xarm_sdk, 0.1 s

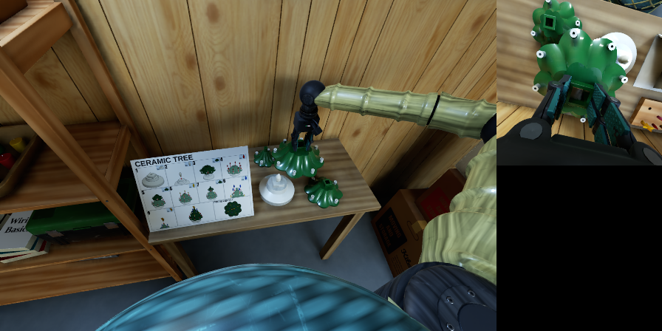R 688 -446 209, 0 -1 -100, 23 97 -1, 39. Base. Head -19 49. Camera 124 -27 850, 62 -21 -76, -32 -95 0
arm.set_servo_cartesian([687.7, -446.2, 208.7, -179.7, 0.4, 167.0])
arm.set_gripper_position(294)
base.move(0.0, 0.0, 0.0)
head.move(-18.8, 49.3)

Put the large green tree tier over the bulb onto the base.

arm.set_servo_cartesian([664.8, -400.1, 221.1, -180.3, -0.1, 167.5])
arm.set_gripper_position(218)
head.move(-18.6, 49.3)
